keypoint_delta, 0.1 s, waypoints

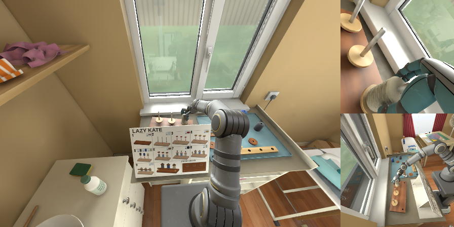R 111 611 598, 1 100 0, -40 1 92, 51, tips 13 7 105, 18 71 105, 3 71 105. Base. Camera 717, 0 69 72, 100 0 0

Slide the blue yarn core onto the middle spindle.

R501486500499501496495500504t500499500i500501500m500501500 B500500500
